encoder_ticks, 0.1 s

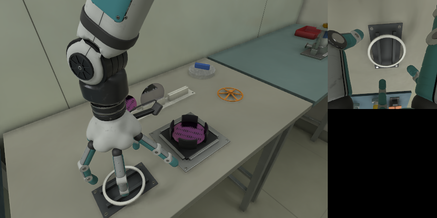R joints -39 51 95 6 34 -91, 488 363 70, -3 4 -100, -58 81 5, 114, tips 0 -66 147, 112 -36 130, 38 52 147, -38 53 147, -113 -37 129. Torso joints 823. Base. Camera 199 421 440, 67 -41 -62, -54 -84 -4
1606,2624,3128,2112,2440,1009,114,0,-66,147,112,-36,130,38,52,147,-38,53,147,-113,-37,129,823,0,0,2048

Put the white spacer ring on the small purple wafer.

1572,2650,3091,2060,2450,1055,117,0,-66,147,113,-36,129,39,53,147,-39,54,147,-113,-37,129,823,0,0,2048
